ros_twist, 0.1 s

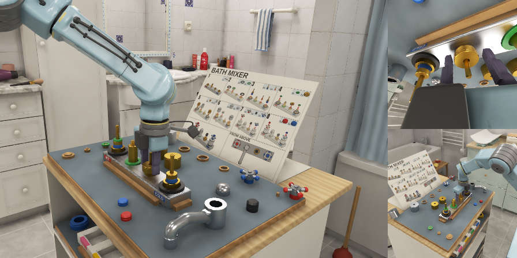R 559 -6 872, 0 0 -100, 15 99 0, 52. Base. Camera 188 -541 1179, 64 70 -30, 75 -66 4

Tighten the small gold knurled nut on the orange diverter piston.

twist: {linear: {x: 0.050, y: 0.008, z: -0.003}, angular: {x: -0.01, y: 0.01, z: 2.03}}
gripper: {position: 0.052}
cmd_vel: {linear: {x: 0.000, y: 0.000}, angular: {z: 0.00}}
